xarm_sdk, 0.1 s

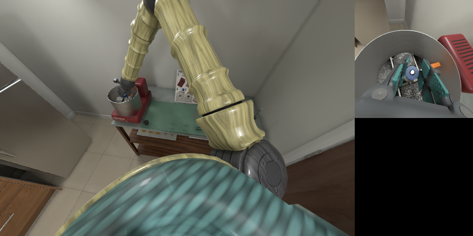R 929 -178 237, 66 12 -74, 19 -98 1, 30. Base. Head -39 52. Camera 108 -48 841, 47 -39 -79, -64 -77 0
arm.set_servo_cartesian([929.0, -178.3, 236.5, 179.3, -42.3, 11.4])
arm.set_gripper_position(228)
base.move(0.0, 0.0, 0.0)
head.move(-39.5, 52.1)

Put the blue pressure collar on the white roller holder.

arm.set_servo_cartesian([929.0, -178.5, 227.1, 179.4, -42.4, 11.4])
arm.set_gripper_position(0)
